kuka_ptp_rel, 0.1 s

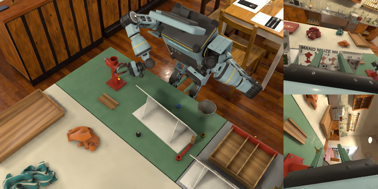R joints 151 8 -131 112 -127 100 37, 583 -157 233, 80 -55 -24, 29 1 96, 44. L joints 107 72 -47 137 -121 74 54, 504 279 363, 90 -17 -40, -18 -98 1, 49. Torso joints 397. Base. Camera 1407 796 1501, -48 -44 -76, -68 74 0

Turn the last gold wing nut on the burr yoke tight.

R: PTP_REL {A1 -0.09, A2 0.05, A3 -0.06, A4 0.39, A5 -0.06, A6 0.22, A7 0.36}
